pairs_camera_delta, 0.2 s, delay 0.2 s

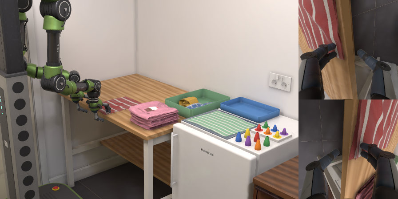R -279 100 2646, 40 57 72, 48 -80 37, 52, tips 0 -31 146, 12 37 147, -12 38 147. L -396 53 2783, 58 65 49, -71 70 -8, 51, tips 0 31 146, 12 -38 147, -12 -37 147. Base. Camera 956, 0 -94 -33

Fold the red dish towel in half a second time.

R: position x=-5 y=-1 z=-3 rotation rx=+2.5 ry=+0.8 rz=-1.9 grip=-10 thumb thumb_x=+0 thumb_y=+8 thumb_z=+0 index index_x=+0 index_y=-6 index_z=+0 middle middle_x=+0 middle_y=+1 middle_z=+0 | L: position x=-4 y=+1 z=-5 rotation rx=+1.2 ry=+0.9 rz=-2.7 grip=-9 thumb thumb_x=+0 thumb_y=-9 thumb_z=+0 index index_x=+0 index_y=+0 index_z=+0 middle middle_x=+0 middle_y=-1 middle_z=+0 | base forward=+0 left=+0 turn_left=+0.0
